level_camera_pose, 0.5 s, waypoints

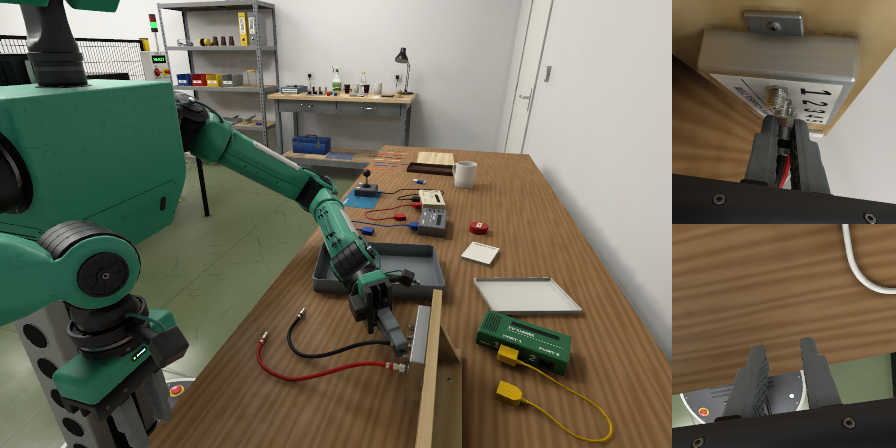R -212 385 298, 9 100 -3, -33 0 -94, 26. L 101 430 476, 32 18 -93, -8 -97 -22, 11. Base. Camera 511, 0 41 91, 100 0 0
R447596324509600497467500406026 L525608369532518407492403478011 B500500500

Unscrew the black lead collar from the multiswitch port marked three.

L525608369533531411488407464021
